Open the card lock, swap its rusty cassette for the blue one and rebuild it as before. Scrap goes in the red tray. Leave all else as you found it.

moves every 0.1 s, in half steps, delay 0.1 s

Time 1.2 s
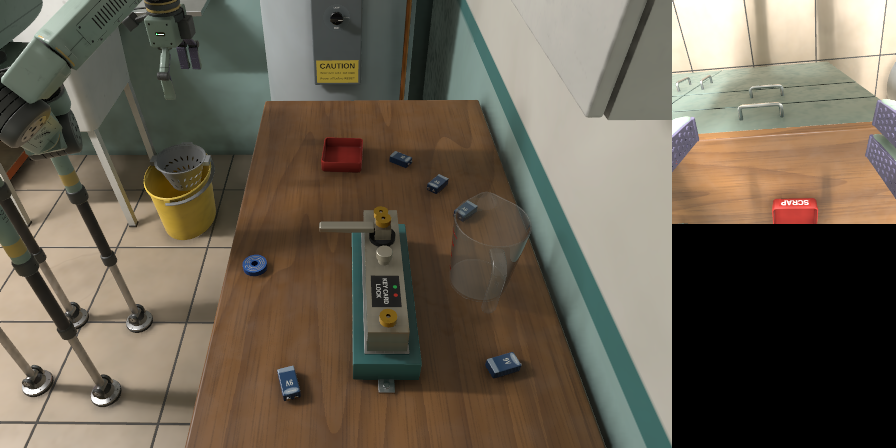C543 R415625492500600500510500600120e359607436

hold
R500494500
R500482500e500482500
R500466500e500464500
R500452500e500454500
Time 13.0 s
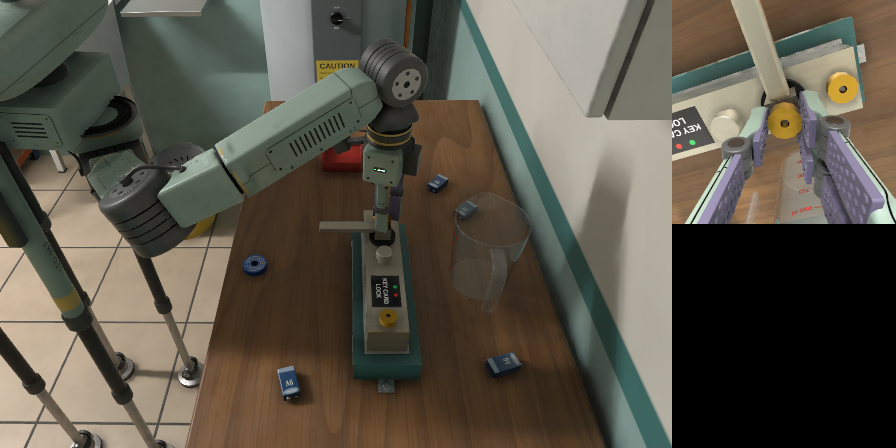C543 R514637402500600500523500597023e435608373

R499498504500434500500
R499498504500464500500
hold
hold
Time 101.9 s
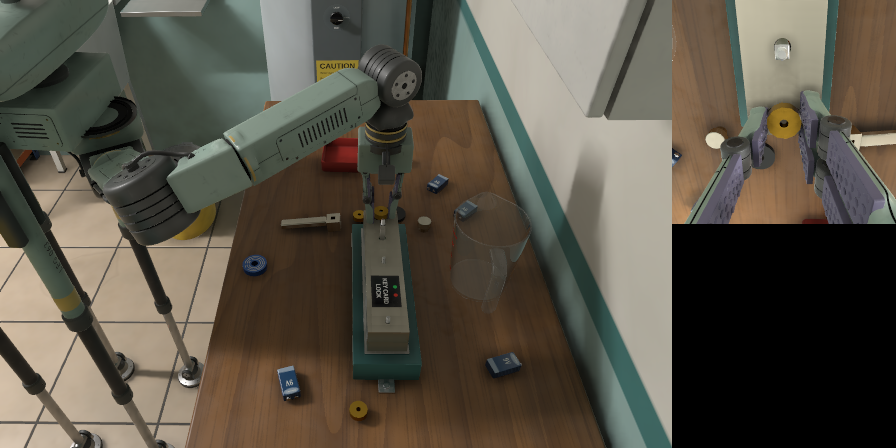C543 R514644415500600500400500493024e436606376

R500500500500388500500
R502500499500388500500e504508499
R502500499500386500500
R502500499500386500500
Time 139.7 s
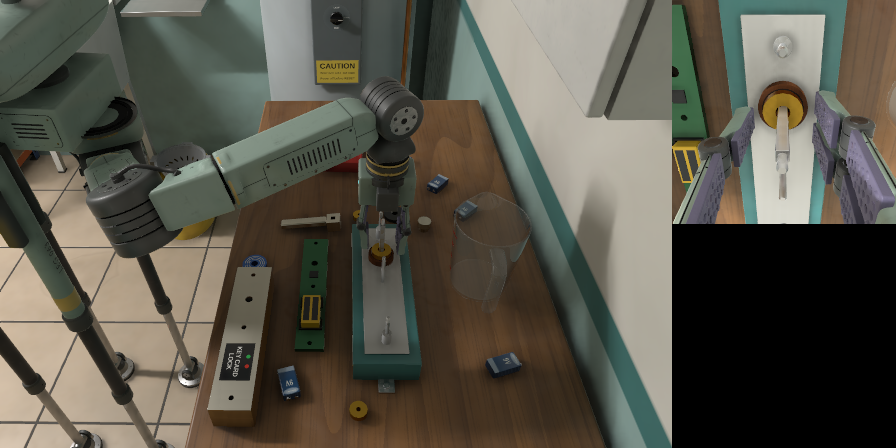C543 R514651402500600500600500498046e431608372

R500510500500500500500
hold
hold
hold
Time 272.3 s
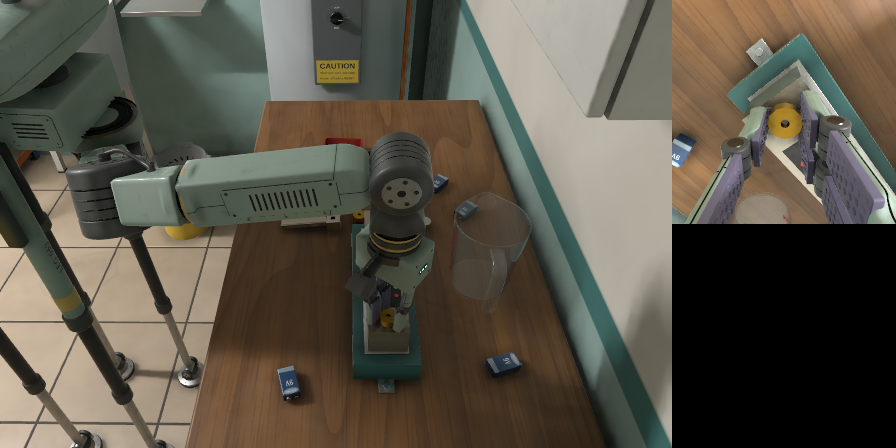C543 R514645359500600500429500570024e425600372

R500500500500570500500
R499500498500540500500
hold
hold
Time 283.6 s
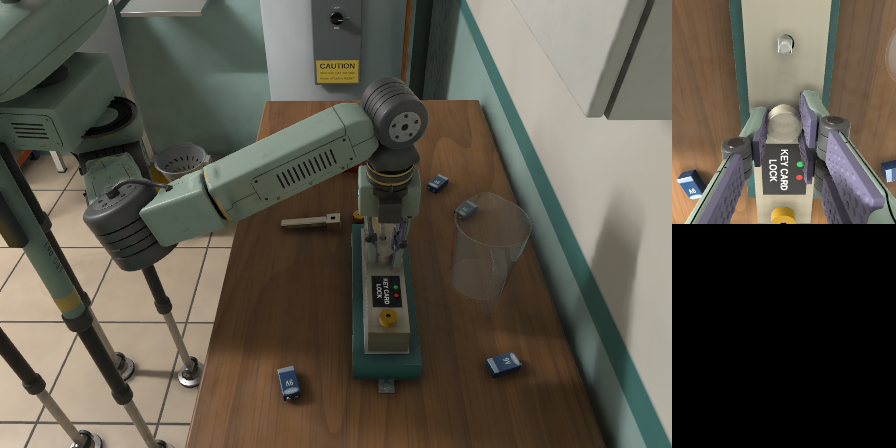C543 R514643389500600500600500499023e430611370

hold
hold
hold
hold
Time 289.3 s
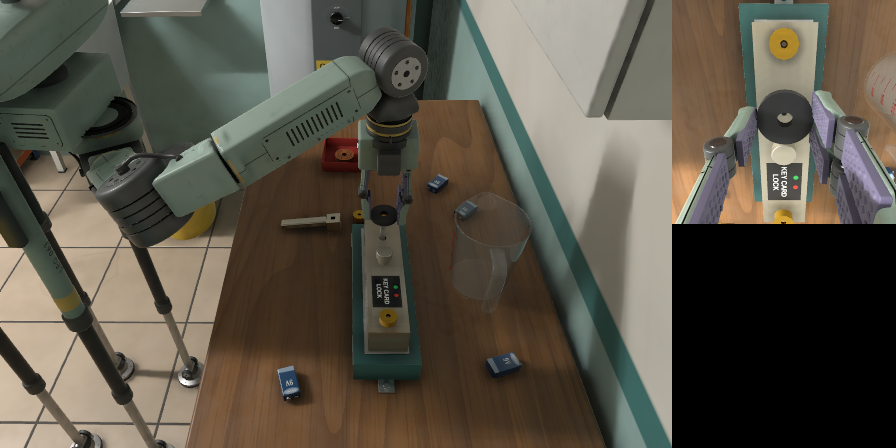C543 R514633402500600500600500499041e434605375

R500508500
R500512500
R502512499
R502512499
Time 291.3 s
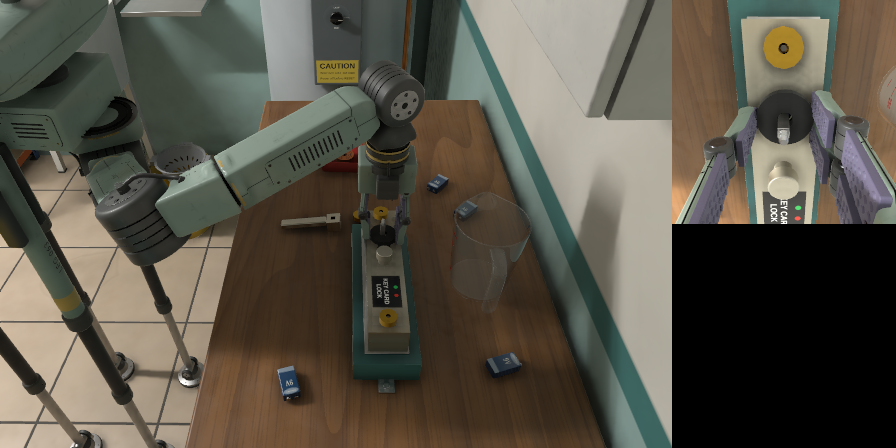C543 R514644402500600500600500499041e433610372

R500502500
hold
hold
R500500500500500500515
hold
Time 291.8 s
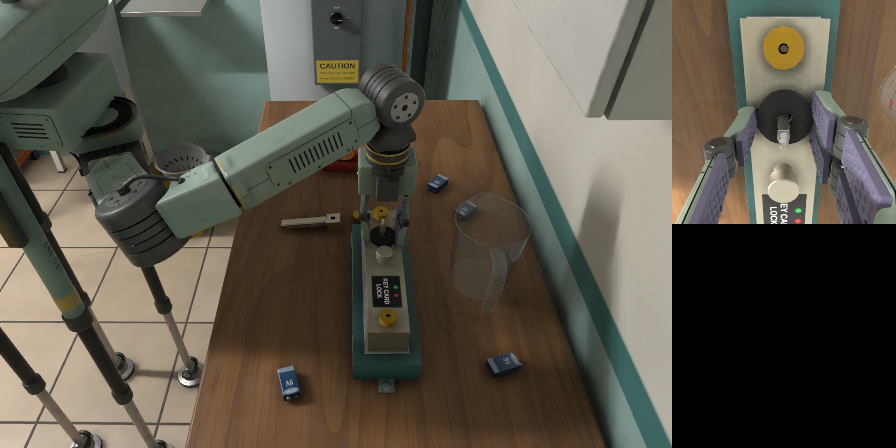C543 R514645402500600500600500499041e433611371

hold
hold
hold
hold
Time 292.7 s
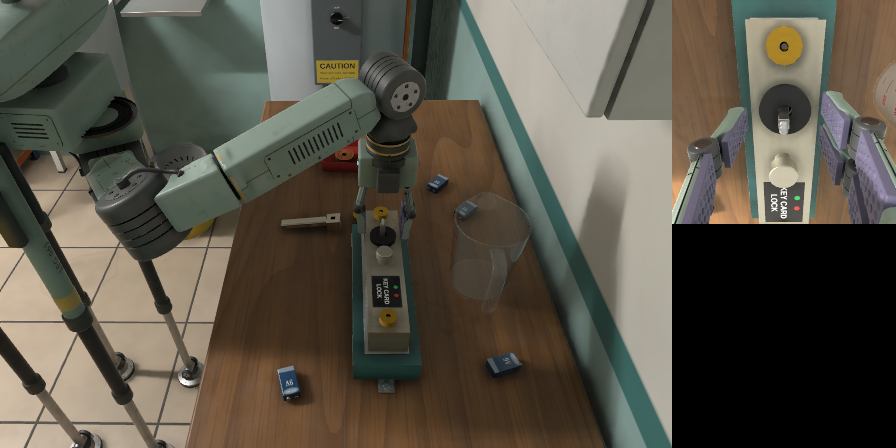C543 R514639402500600500600500500056e434608373

R473464540500448500500
R460496560498426501500
R453530571498410501500e486508488
R450556574500400500500e485516484
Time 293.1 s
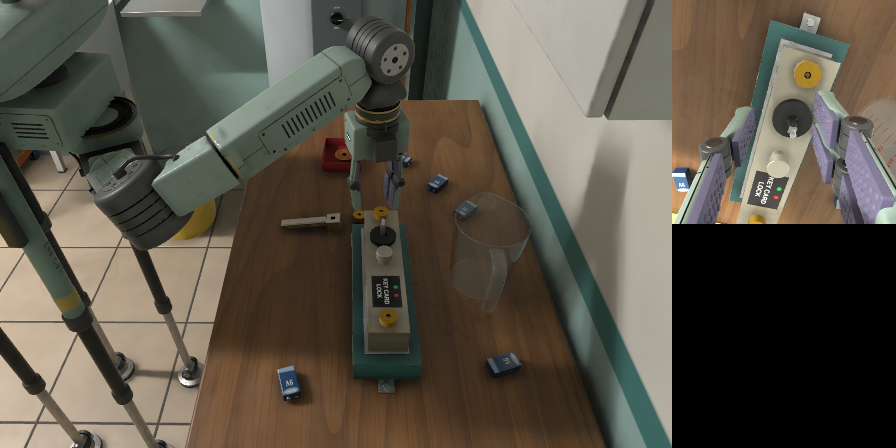C543 R509632410500600500594500533041e434606374

R451566572501398502500e491524484
R454572569501398502500e496526487
R457572565503402501500e505536488
R463564555503416501500e508534491
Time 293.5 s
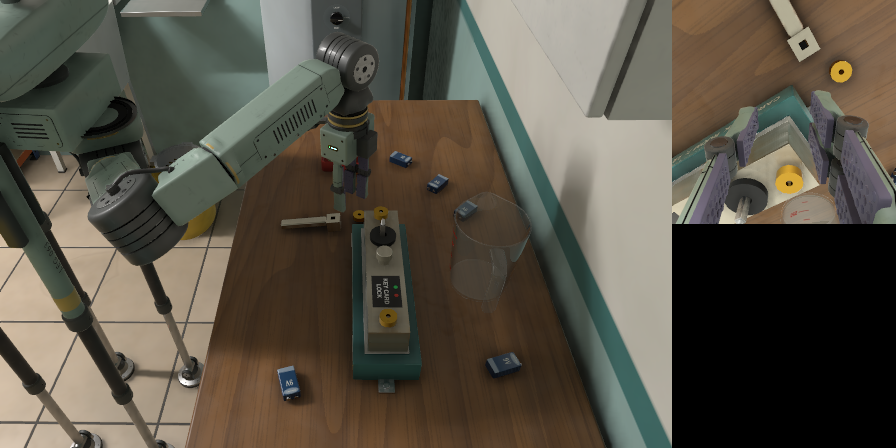C543 R499645425500600499547501588040e432610371

R474544539501442502500e501506497
R484526524500468500500e496490501
R494510508502488499500
hold
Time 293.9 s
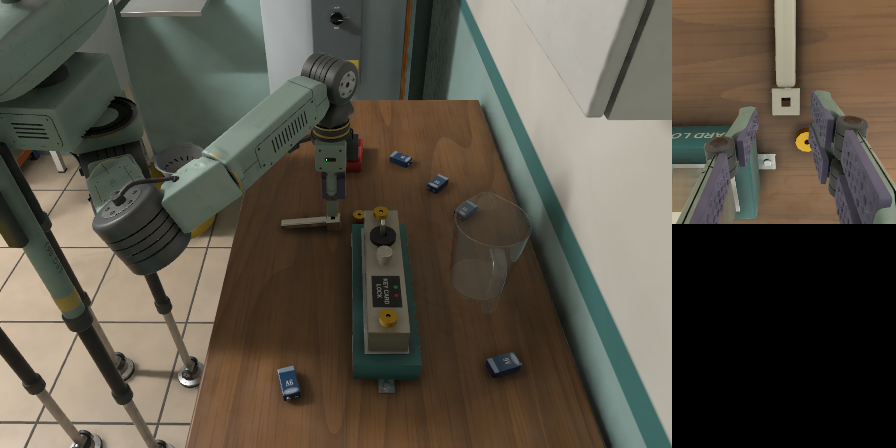C543 R493655434500600499502501600040e432613370

hold
hold
R501514502500500494500
R503532501500500485500
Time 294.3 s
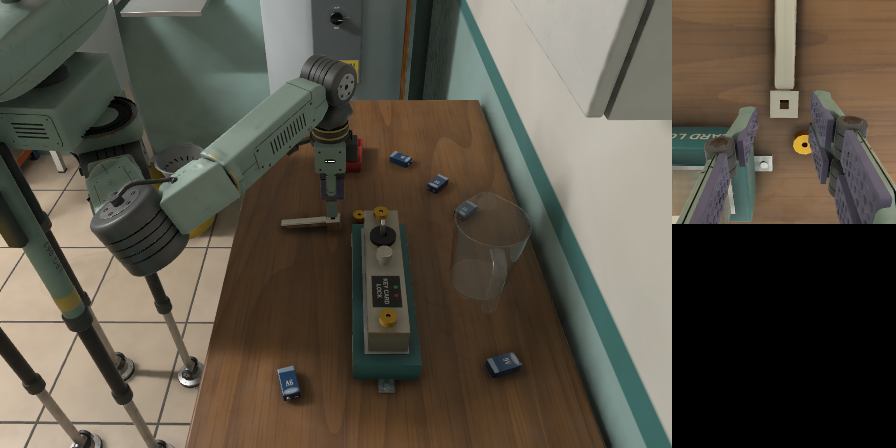C543 R493656434500600500501500600040e432613370

R502544499499502484500
R502546499500502485500
R502538499
R502526499499498498476
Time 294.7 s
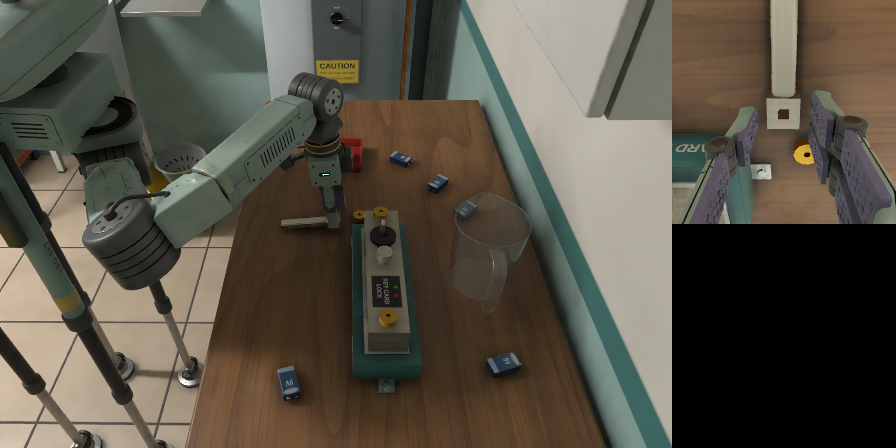C543 R493664434511599500502500600040e429617367

R500512500500500500500
hold
hold
hold
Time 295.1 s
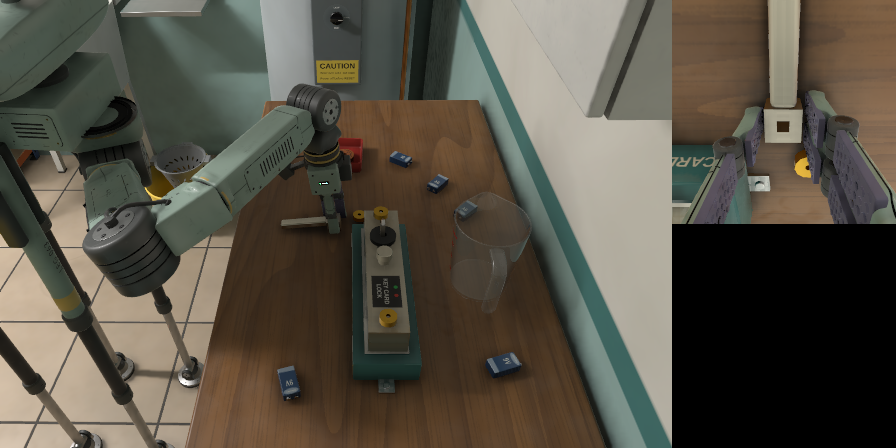C543 R493667434511599500502500600027e428619366

hold
hold
hold
R501480497
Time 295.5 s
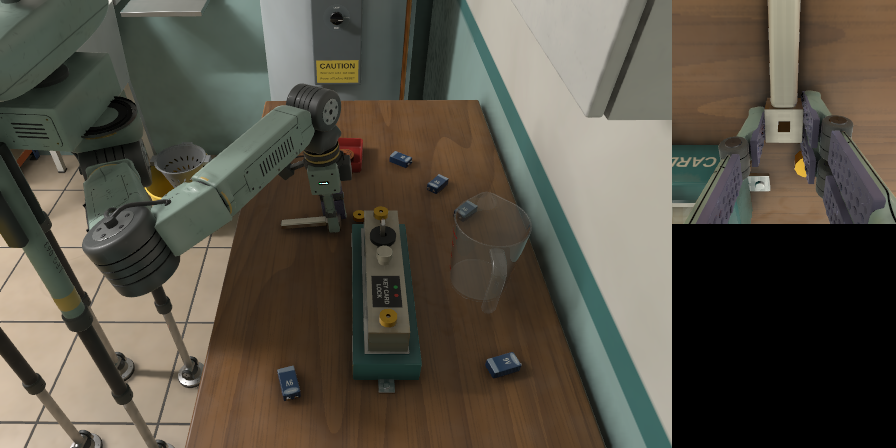C543 R493667434511599500502500600025e428619366

R504458492
R514436479499500504500
R526422463500500506500
R533414452500500506500
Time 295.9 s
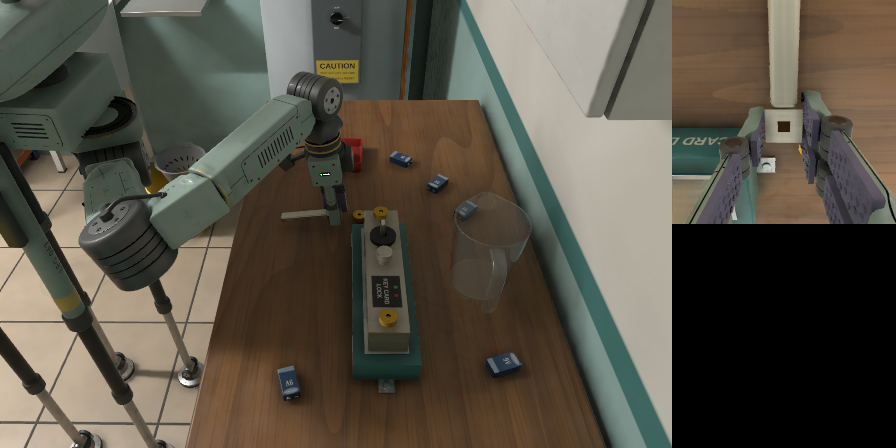C543 R494659432511599500502500600025e428616367

R537414445500500506500
R541416441500500506500
R542424439499500504500
R546428431497500505500
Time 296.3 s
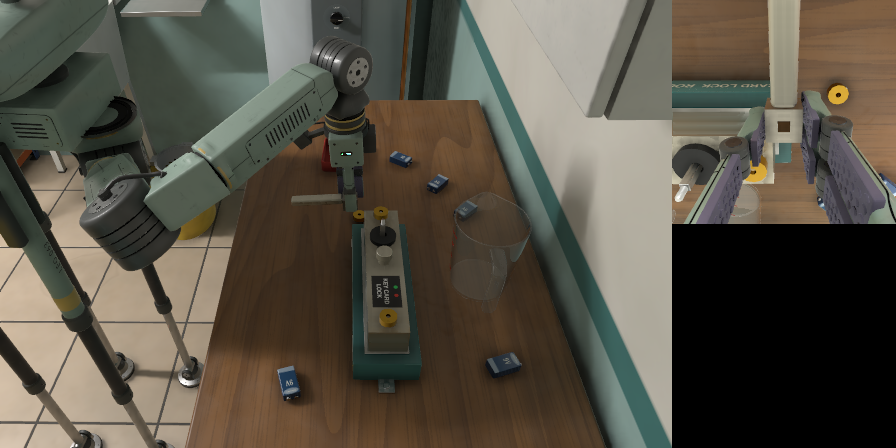C543 R502641421505600501501499600025e430610370

R548442431498500507500
R544464438
R535488450499500503500
R522512468
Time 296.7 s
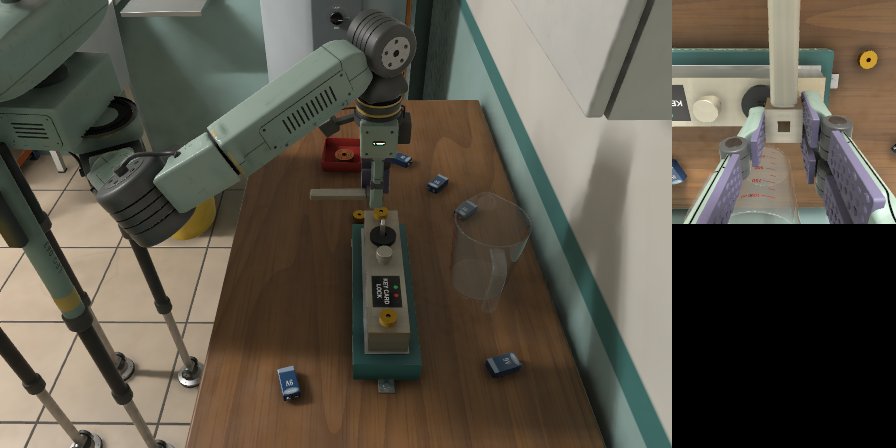C543 R512629407501600501501499600025e435605375

R510526486498500501500
R503522497
hold
hold
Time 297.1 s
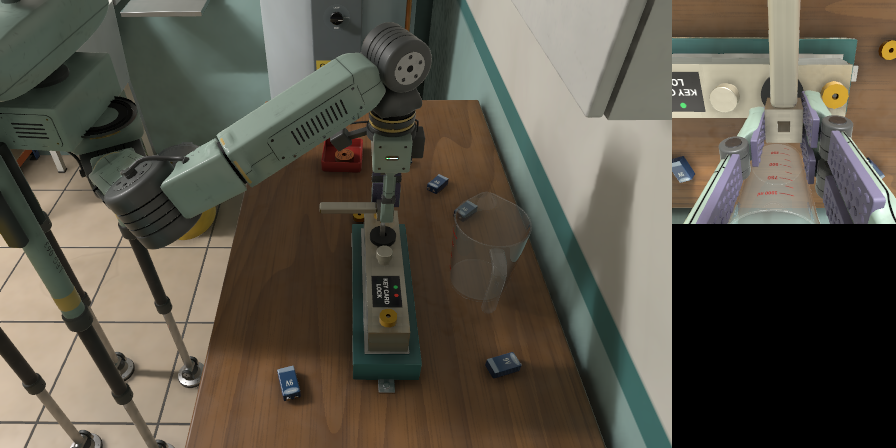C543 R515632403500600500501500600025e436607375

hold
R500502500
R500506500
R500510500
R500510500
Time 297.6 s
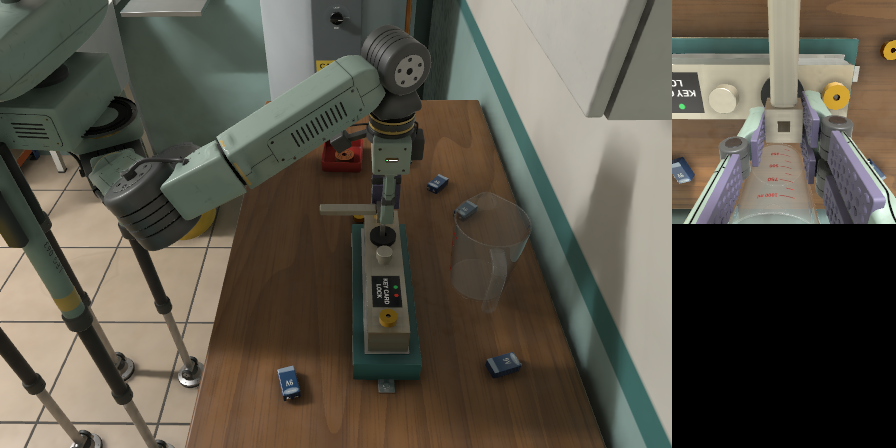C543 R515633403500600500501500600025e436607375

R500512500
R500514500
R500512500
R500510500
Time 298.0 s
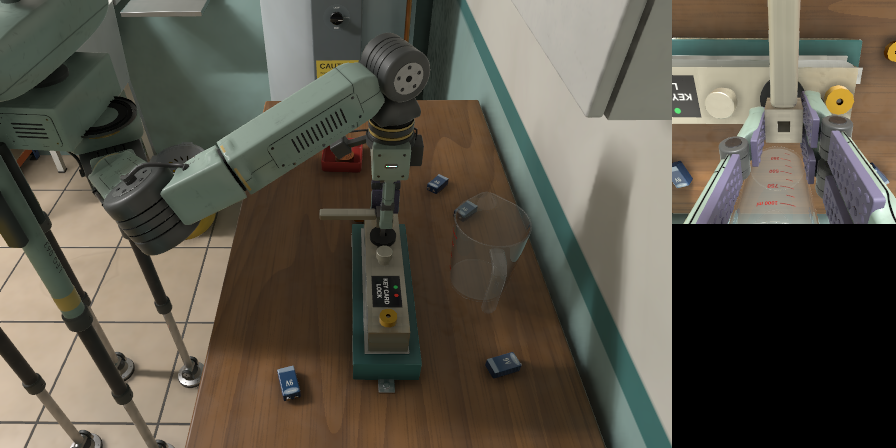C543 R515635402500600500501500600025e436608374

R500510500
R500514500
R500500500
hold
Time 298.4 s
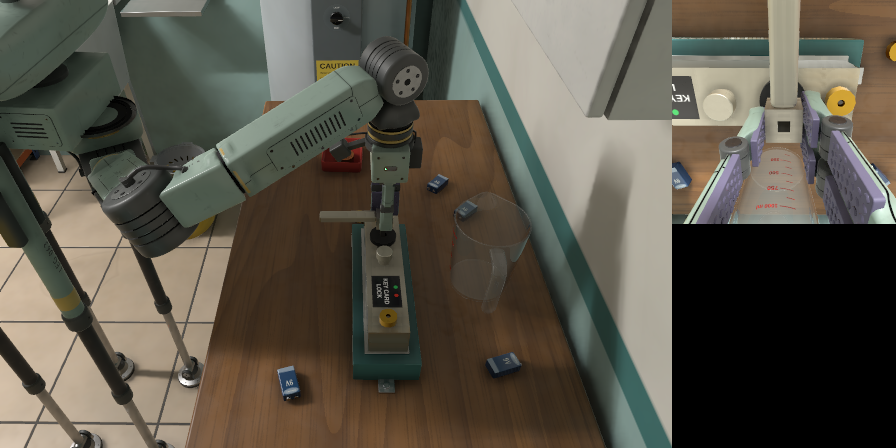C543 R515636402501600500501500600025e436609374

hold
hold
hold
hold
hold
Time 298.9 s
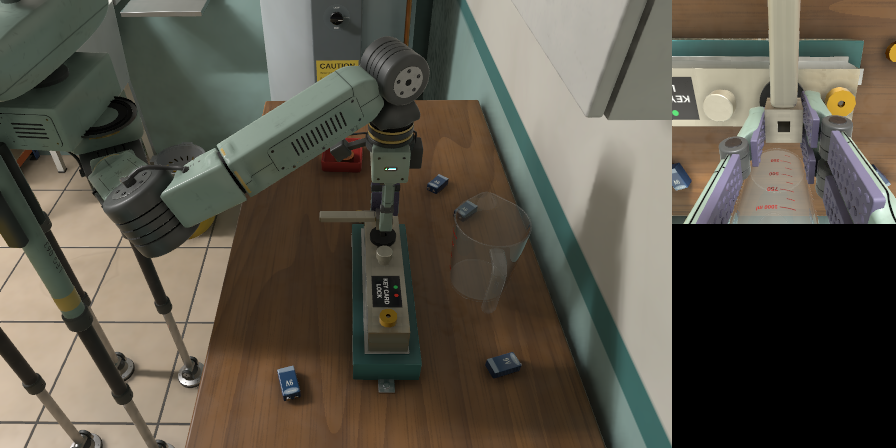C543 R515636402500600500501500600025e436609374

R502504499
R502506499
R502508499
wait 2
R503502501
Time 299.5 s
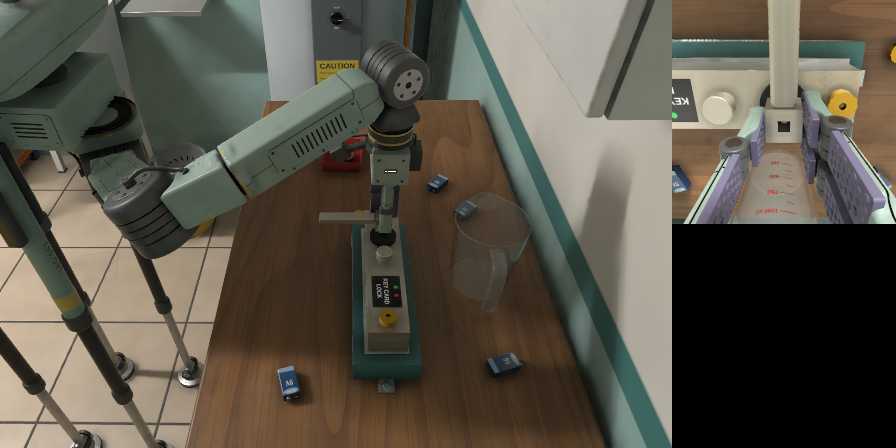C543 R515637402500600500501500600025e436609374

hold
R503504501
R503504501
R503504501
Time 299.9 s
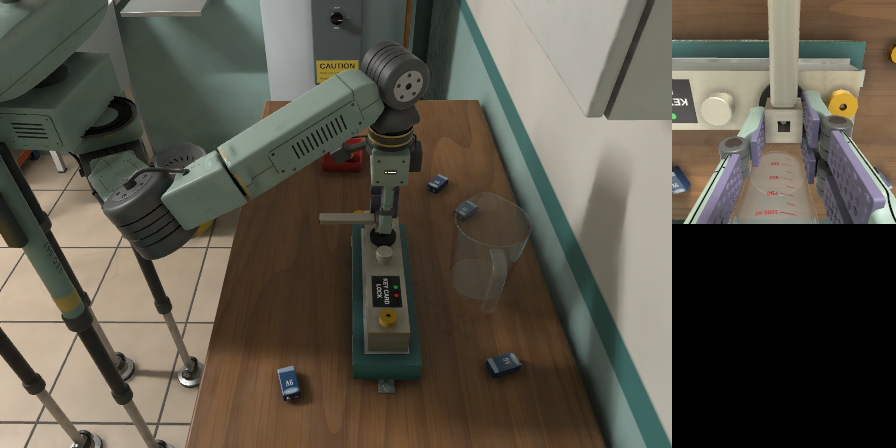C543 R515638402500600500501500600025e436609373

R503504501
hold
R503504501
hold
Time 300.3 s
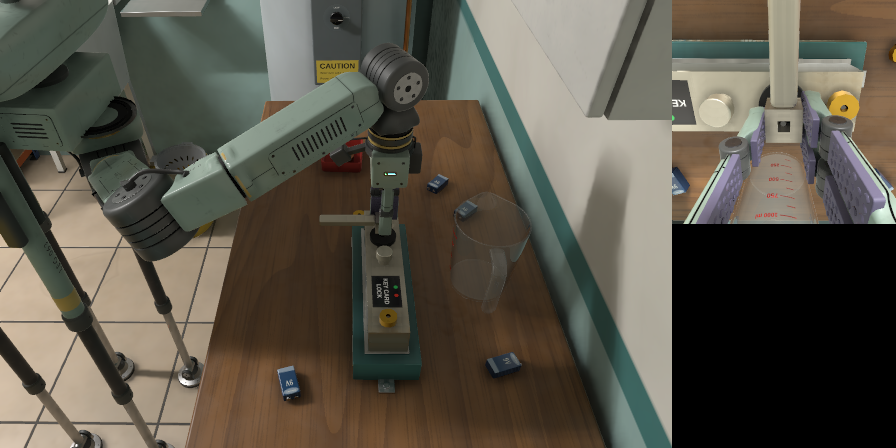C543 R515638402500600500501500600025e436610373

R503504501
R503504501
hold
R503504501
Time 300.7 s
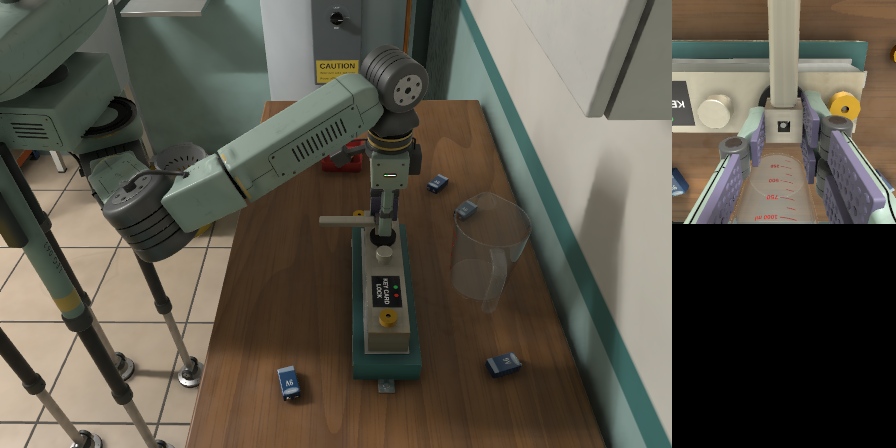C543 R515639402500600500501500600025e436610373

hold
R503504501
R503504501
hold
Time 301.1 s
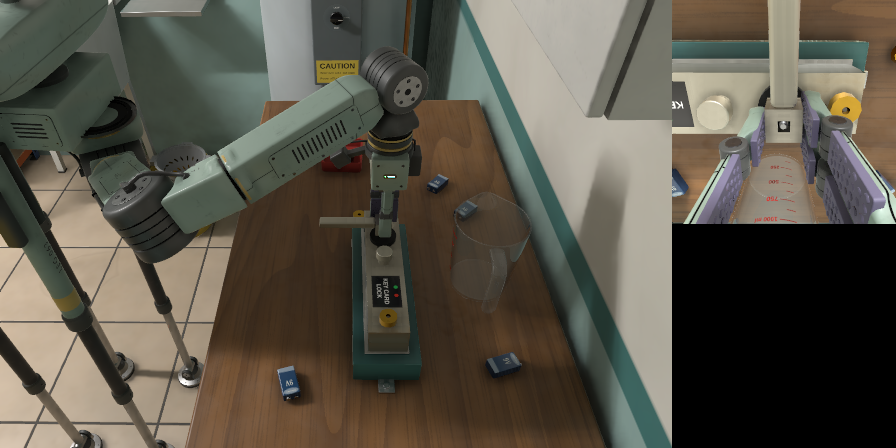C543 R515640402500600500501500600025e435610373

R503504501
R503504501
R503504501
R503504501
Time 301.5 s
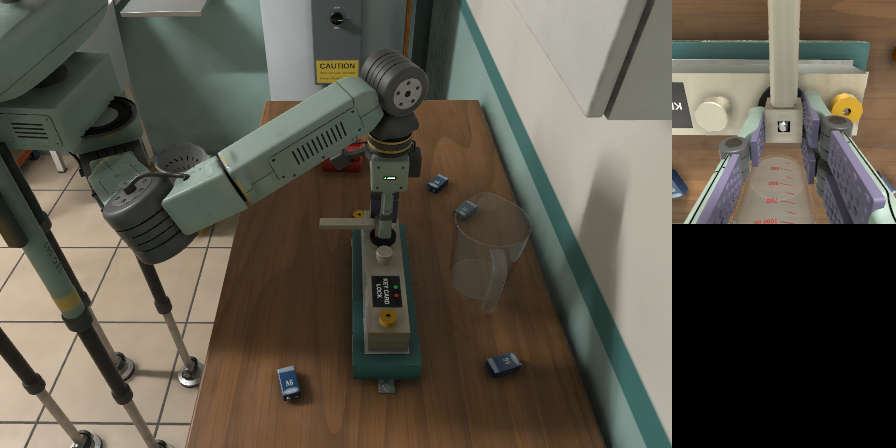C543 R515640402500600500501500600025e435611373

R503504501
R503504501
R503504501
R503504501
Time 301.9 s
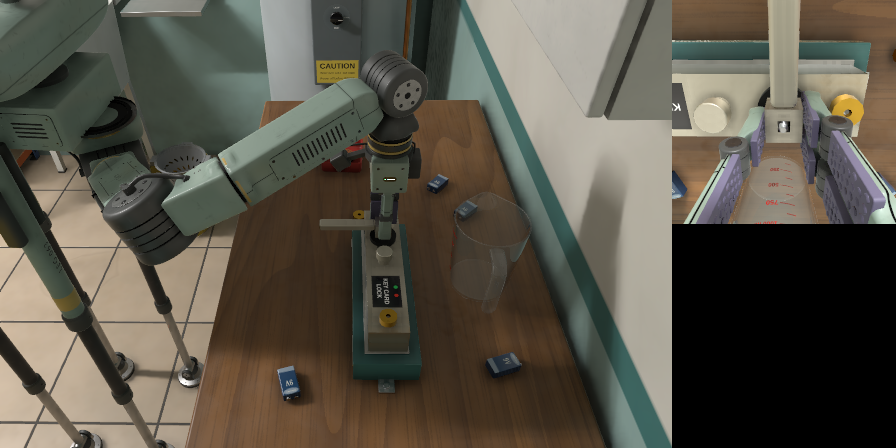C543 R515641402500600500501500600025e435611373

R503504501
R503504501
R503504501
R503504501
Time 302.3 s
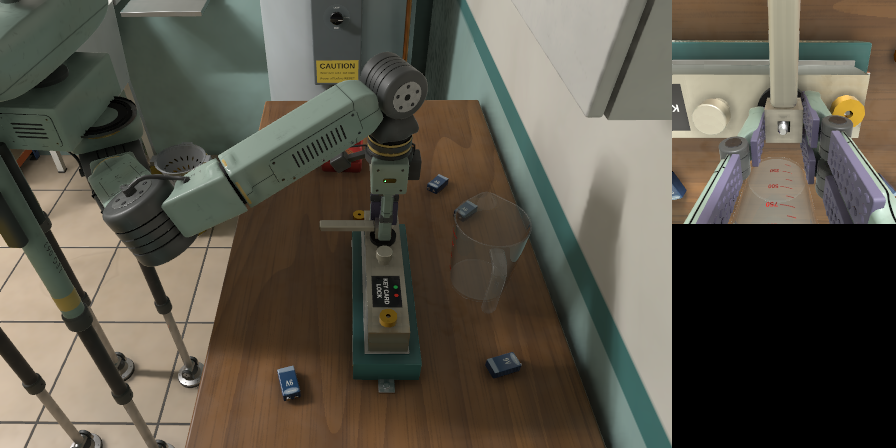C543 R515641402500600500501500600025e435611372

R503504501
R503504501
R503504501
R503506501
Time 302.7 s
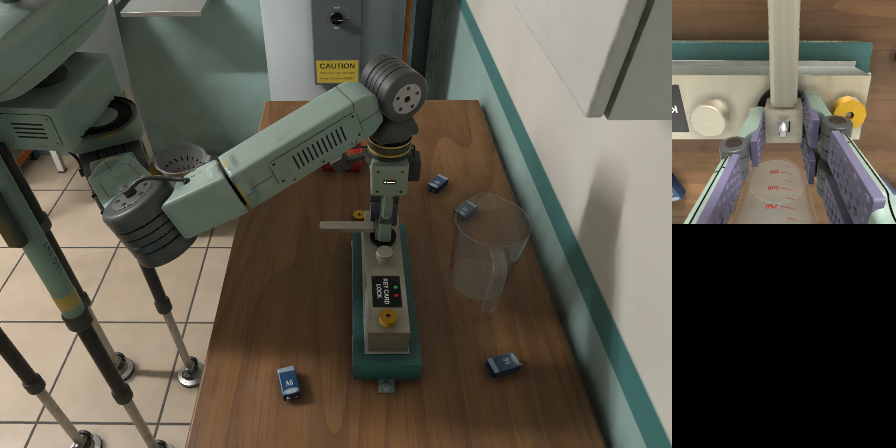C543 R514642402500600500501500600025e435612372

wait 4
R502506499
hold
R501506502
R501508504
R503506503
R504506501
hold
R505506503
R504508501
R506508498
hold
R503506497
R501508497
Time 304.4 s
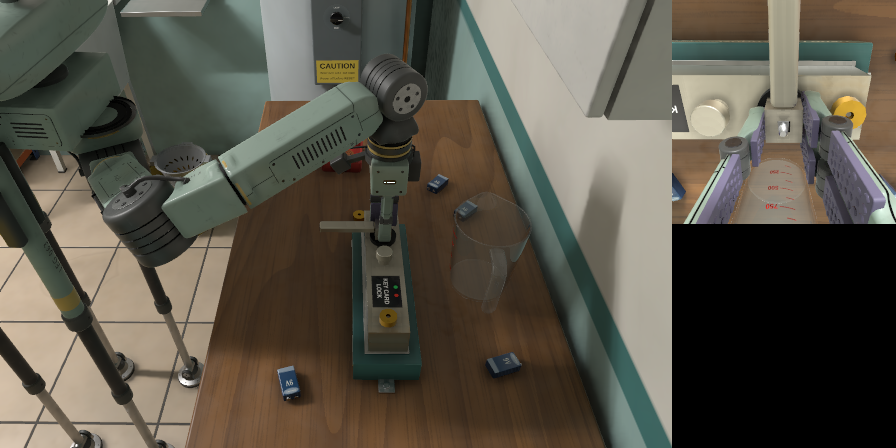C543 R515642402500600500501500600025e435612372

hold
hold
R499506498
R497506499
R498506501
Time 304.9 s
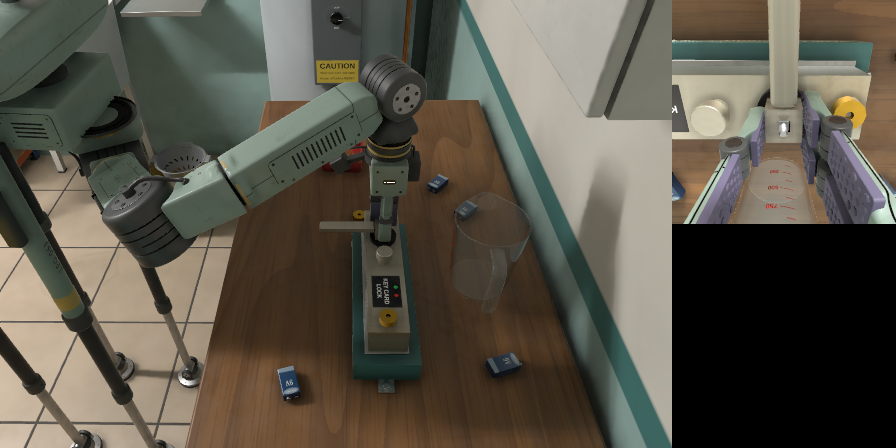C543 R514642402500600500501500600025e435612372

R499508503
R499506503
R501506504
hold
R502506506
R504506507
R506506506
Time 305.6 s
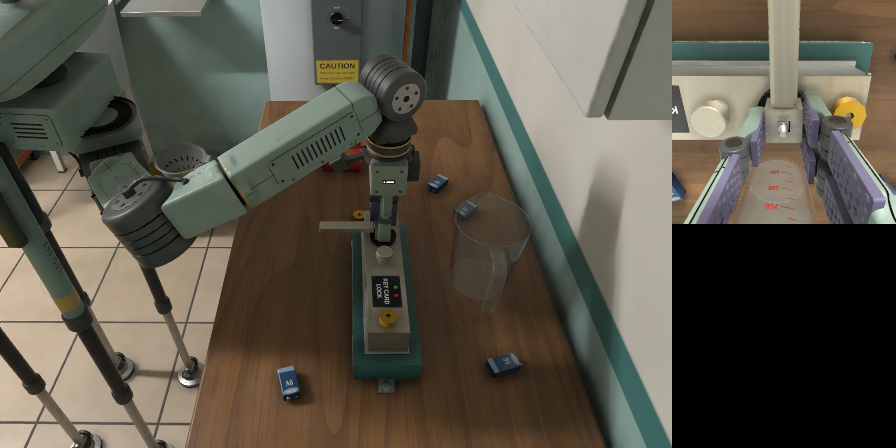C543 R514642402500600500502500600025e435612372

R508506506
R509506508
R508506506500498500500
R506508505
R503508501
R498508501
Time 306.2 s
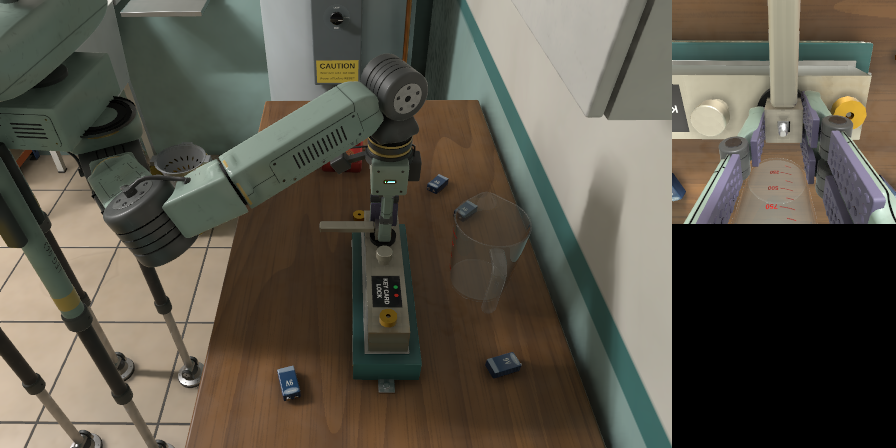C543 R515642402500600500501500600025e436612372

R497506499
R495506497
hold
R497508497501502502500
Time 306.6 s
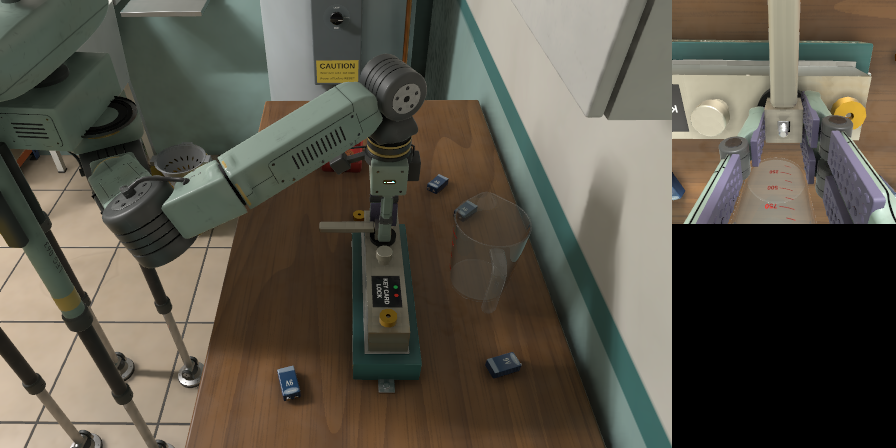C543 R514642402500600500501500600025e435612372

R499506496
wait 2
R498506494
R496506493
R498508492
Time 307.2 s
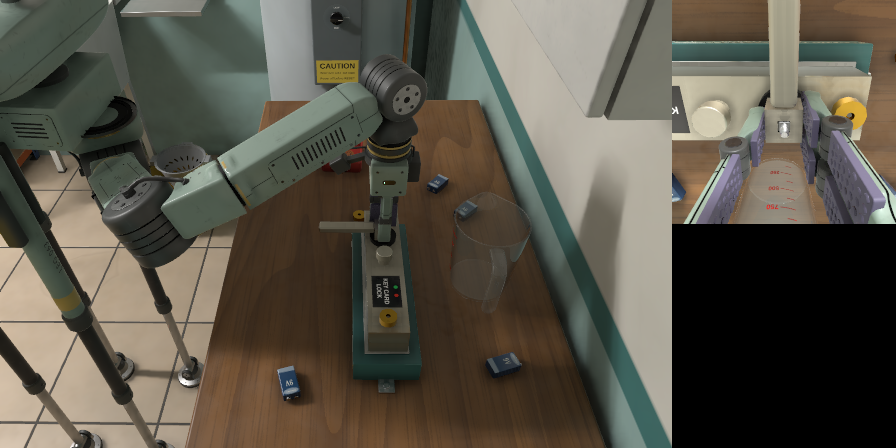C543 R514642402500600500501500600025e435612372

R495506491
R495506489
R492508488
R499500498500500500500
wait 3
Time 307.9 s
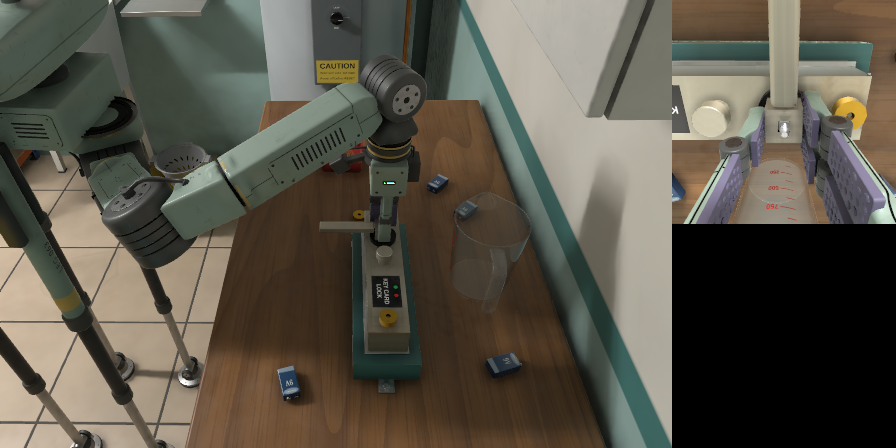C543 R514642402500600501501499600025e435612372

hold
R499500498498500501515
R499498498
R499482498
R500462500500502500506
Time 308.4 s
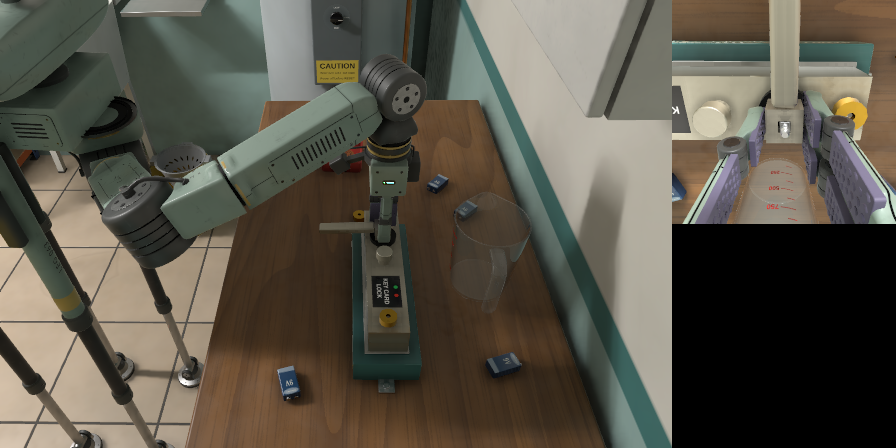C543 R514642402500600500501500600030e435612372

R499448504500508500500
R496446514500518500500
R491466545500544500500
R484494572500570500500
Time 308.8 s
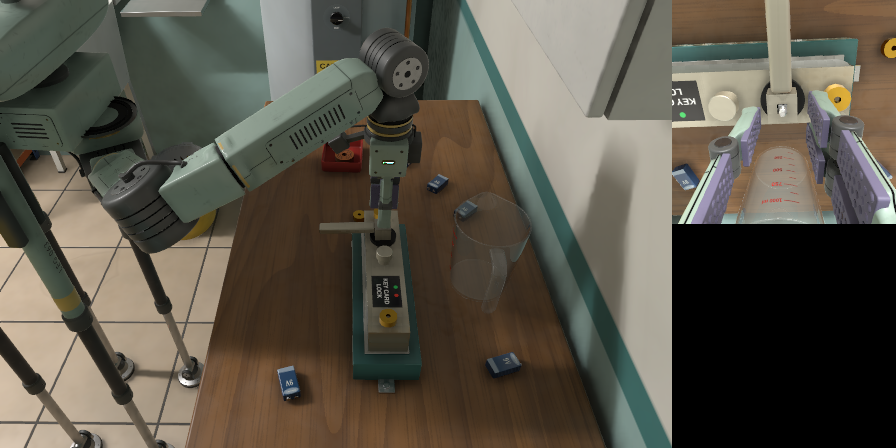C543 R514632403500600500508500600036e436606375

R481526588500588500500
R481552588500596500500
R483570581503598501500e495486506
R483578572503598501500e505502503
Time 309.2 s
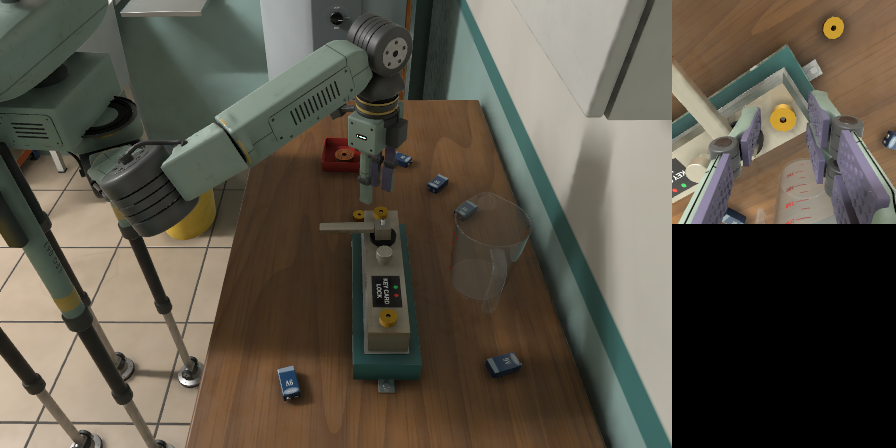C543 R510636420500600499563501578036e436602377

R483582568502598499500e514520498
R486580563502590499500e522532497
R491560545502568499500e522534497
R494540529502546499500e516524499
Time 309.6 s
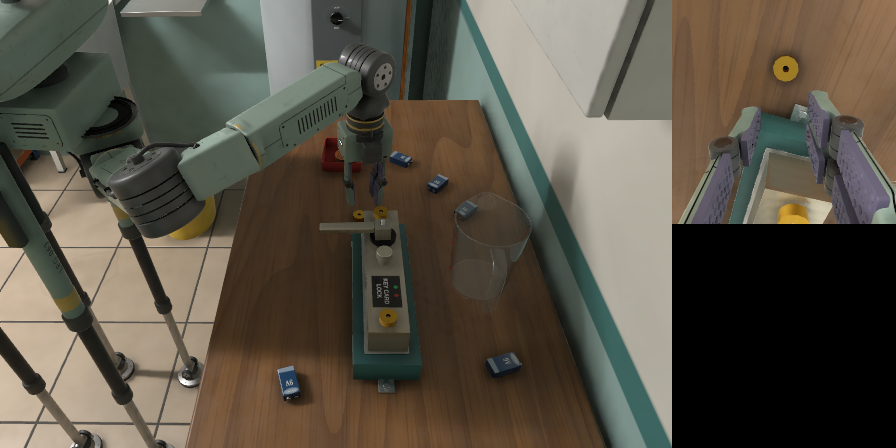C543 R507653435500600500598500520036e438605378

R496520516502522499500
hold
R500500500
R501498497500500500500
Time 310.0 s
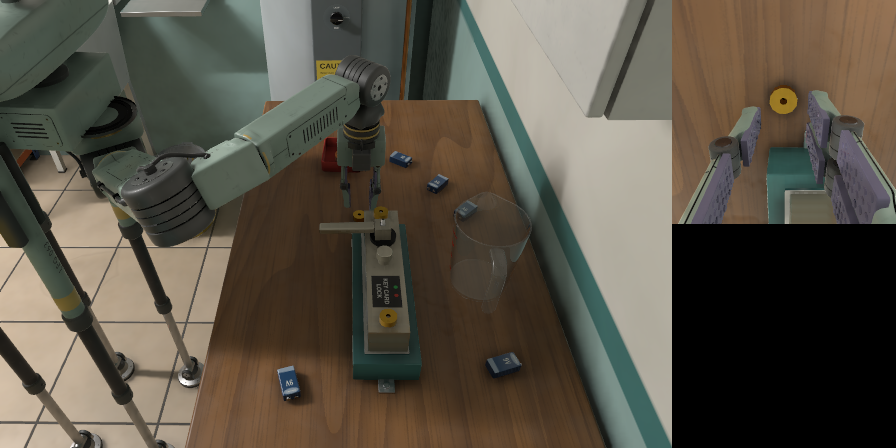C543 R506659439500600500600500499036e440608377

R500502500
R501514502
R501526504
R501534504
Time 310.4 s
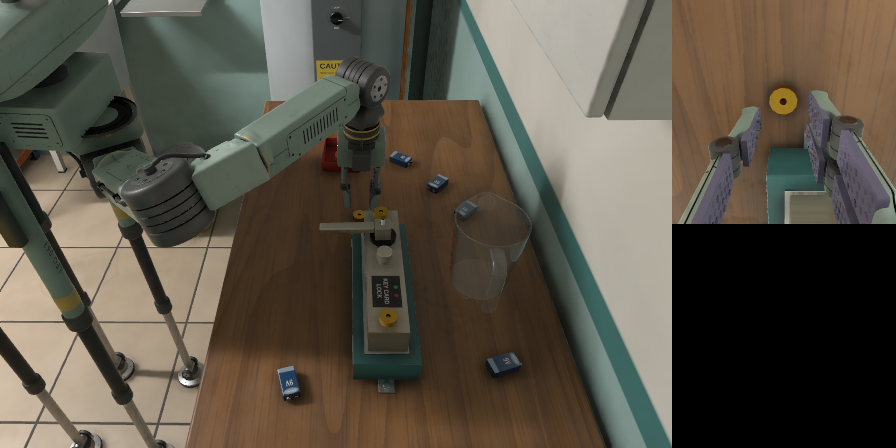C543 R506660439500600500600500499036e440608377

R499538503
R498532501
R500522500500498500481
R502512499
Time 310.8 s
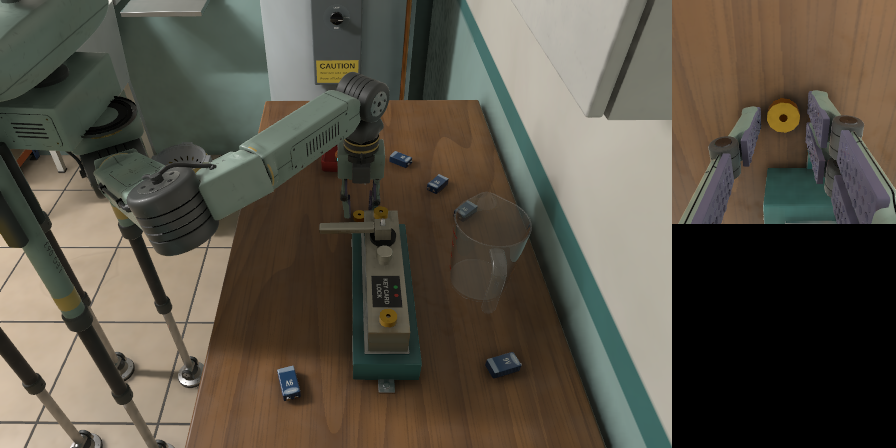C543 R506667439500600500600500499036e441611376

R500504500500502500500
hold
hold
hold
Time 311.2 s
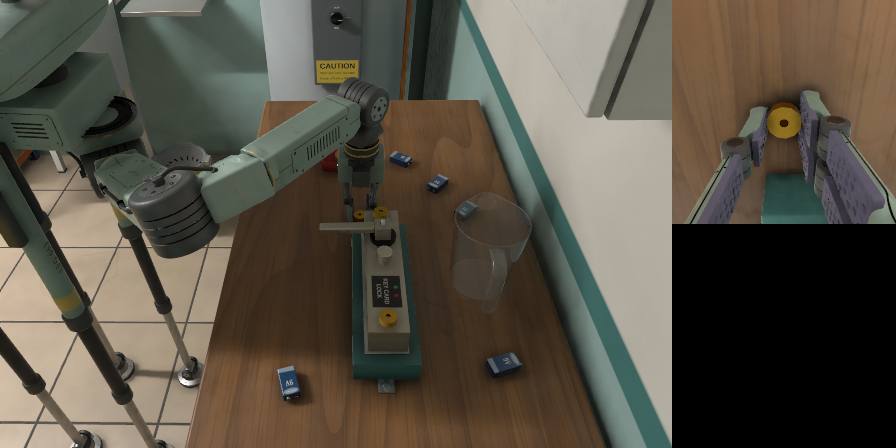C543 R506668439500600500600500498024e441612376

R502480499500496500500
R503456495500486500490
R506432477500460500500
R508418458500436500500
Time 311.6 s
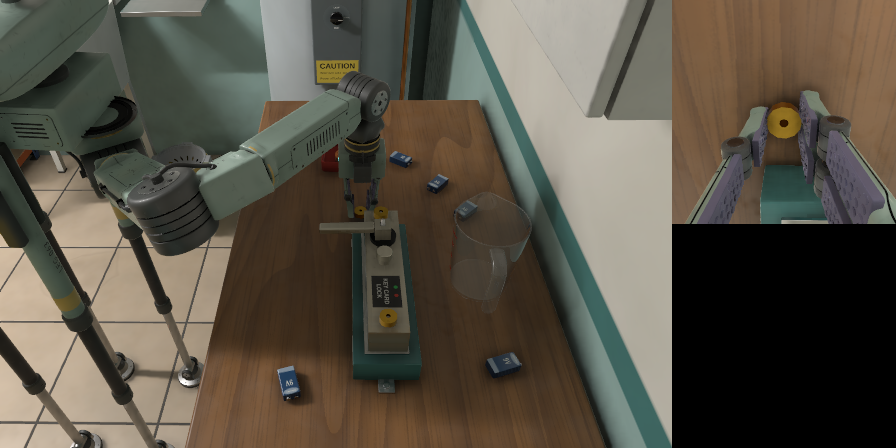C543 R506664439500600500600500503023e441611377

R512410444500420500500
R513410440498416501500
R515414435498416501500
R518422430498418501500e497490503
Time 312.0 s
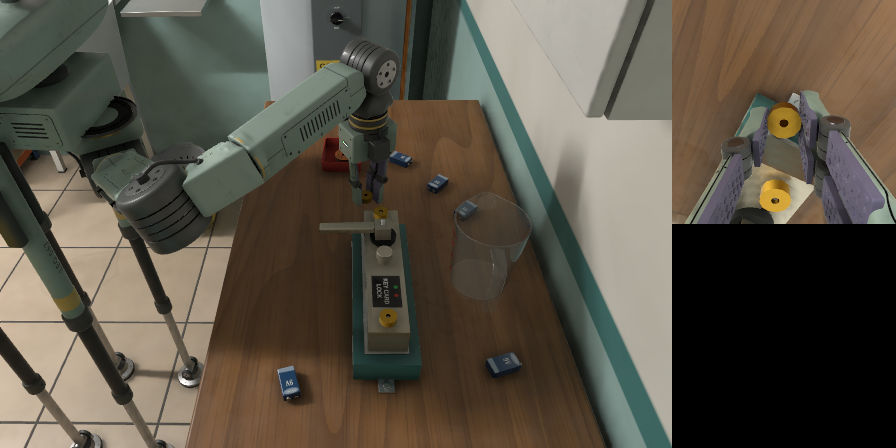C543 R509645428500600501584500554023e439609376

R519434419498416501500e487472506
R520444414499418498500e489476504
R518466421499430498500e496494499
R516490436498444501500
